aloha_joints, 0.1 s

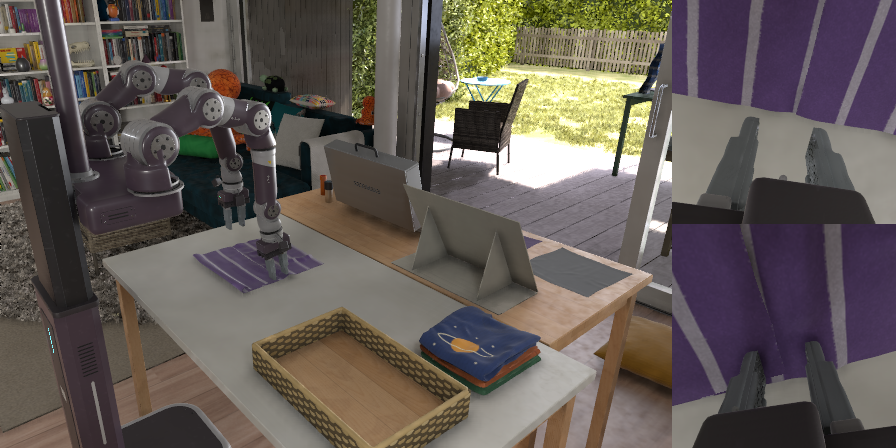R joints -9 66 29 83 10 -6 -91, 429 -137 818, 13 0 -99, 99 0 13, 34. L joints -7 50 38 77 -1 15 -83, 441 144 890, -1 0 -100, -100 0 1, 39. Torso joints 872. Base. Camera -389 -1432 1602, 58 72 -38, 78 -63 0
[-0.120, 0.873, 0.665, 1.349, -0.009, 0.262, -1.445, 0.42, -0.151, 1.152, 0.510, 1.454, 0.174, -0.105, -1.594, 0.36, 0.872, 0.000, 0.000, 0.000]

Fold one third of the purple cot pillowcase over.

[-0.120, 0.878, 0.659, 1.341, -0.009, 0.271, -1.446, 0.42, -0.148, 1.116, 0.525, 1.467, 0.139, -0.093, -1.561, 0.36, 0.872, 0.000, 0.000, 0.000]
